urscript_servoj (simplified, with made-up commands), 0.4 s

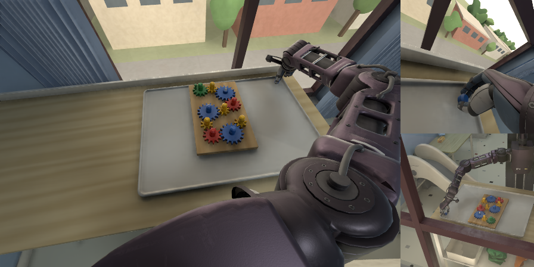R joints 69 74 -81 67 56 -56 61, 487 -593 29, 0 0 -100, 56 -83 0, 14, tips 13 24 104, 20 50 105, 6 51 106, -8 34 53, -18 33 48. Torso joints 549. Base. Camera 113 -32 495, 47 -21 -86, -41 -91 0
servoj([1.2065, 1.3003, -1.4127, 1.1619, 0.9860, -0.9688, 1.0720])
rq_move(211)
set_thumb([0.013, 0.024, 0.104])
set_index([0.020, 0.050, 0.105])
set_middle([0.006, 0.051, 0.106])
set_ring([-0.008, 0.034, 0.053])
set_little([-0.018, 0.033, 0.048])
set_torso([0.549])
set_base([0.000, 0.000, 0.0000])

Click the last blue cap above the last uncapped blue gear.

servoj([1.2732, 1.3967, -1.3507, 1.4779, 1.0086, -1.0723, 0.9576])
rq_move(255)
set_thumb([0.014, 0.032, 0.103])
set_index([0.019, 0.045, 0.104])
set_middle([0.005, 0.046, 0.104])
set_ring([-0.008, 0.034, 0.050])
set_little([-0.017, 0.033, 0.046])
set_base([0.000, 0.000, -0.0001])
